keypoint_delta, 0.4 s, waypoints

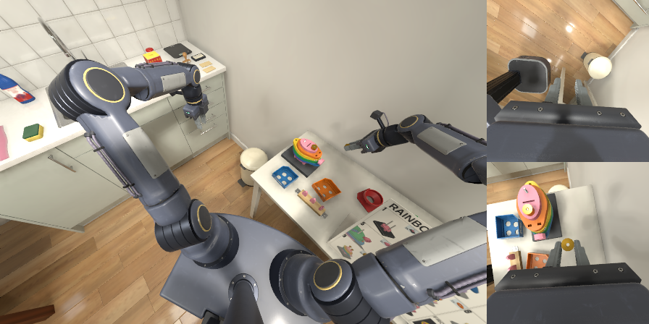R 462 559 430, -27 88 39, 82 0 58, 24. L -190 530 539, 0 100 0, 37 0 93, 29. Base. Camera 749, 0 85 53, 100 0 0

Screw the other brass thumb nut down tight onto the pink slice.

R447494551489499459433499445 L500500500 B500500500
